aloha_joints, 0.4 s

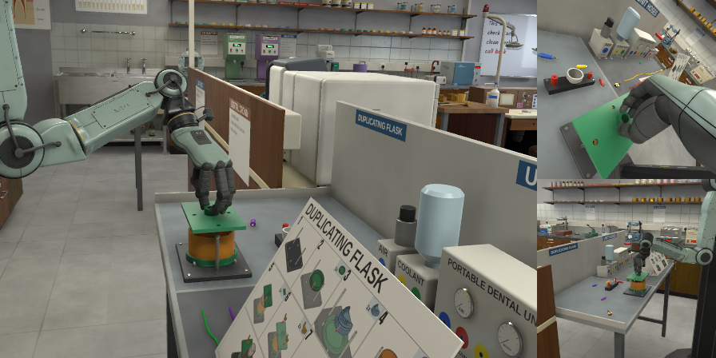R joints 31 -2 114 -40 -106 74, 339 -303 131, -1 -1 -100, -48 -87 1, 23, tips 19 36 148, 31 78 150, 7 78 149, -14 52 67. Torso joints 821. Base. Camera -638 -717 465, 93 28 -25, 29 -96 3
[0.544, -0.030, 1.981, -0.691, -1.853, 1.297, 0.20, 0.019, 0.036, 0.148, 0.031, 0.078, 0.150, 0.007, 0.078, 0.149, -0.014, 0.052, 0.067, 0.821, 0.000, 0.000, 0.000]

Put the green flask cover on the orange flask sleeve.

[0.538, -0.026, 1.929, -0.694, -1.837, 1.338, 0.07, 0.021, 0.057, 0.141, 0.029, 0.067, 0.146, 0.007, 0.068, 0.146, -0.014, 0.052, 0.067, 0.821, 0.000, 0.000, 0.000]
